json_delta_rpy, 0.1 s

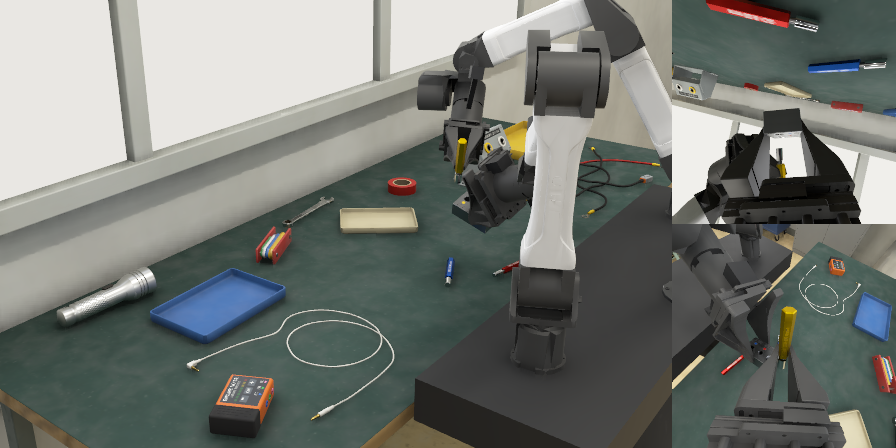R 358 9 186, -33 70 -63, 88 47 7, 14. L 309 11 104, 87 -25 -42, 13 95 -30, 40. Camera -306 1168 649, 58 -71 -40, -78 -63 -1

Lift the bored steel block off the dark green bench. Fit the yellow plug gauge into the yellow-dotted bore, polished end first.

{"right": {"position": {"x": -5.8, "y": 1.1, "z": -4.7}, "grip": 0.05}, "left": {"grip": 0.40}}
